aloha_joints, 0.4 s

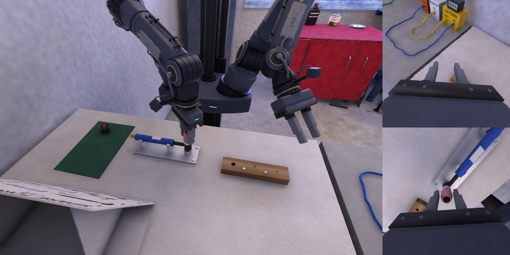R joints -15 52 25 76 -38 72 -82, 506 25 90, 0 0 -100, -73 -68 0, 35. L joints 8 14 6 122 -105 44 -65, 494 363 150, 61 50 -62, 64 -77 0, 40. Torso joints 502. Base. Camera 944 154 519, -73 -19 -65, -24 97 -2
[0.140, 0.236, 0.105, 2.131, -1.831, 0.767, -1.134, 0.36, -0.269, 0.911, 0.432, 1.327, -0.670, 1.253, -1.430, 0.32, 0.502, 0.000, 0.000, 0.000]

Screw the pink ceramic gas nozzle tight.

[0.140, 0.237, 0.105, 2.131, -1.831, 0.767, -1.134, 0.36, -0.185, 0.952, 0.589, 1.322, -0.787, 1.311, -2.232, 0.32, 0.502, 0.000, 0.000, 0.000]
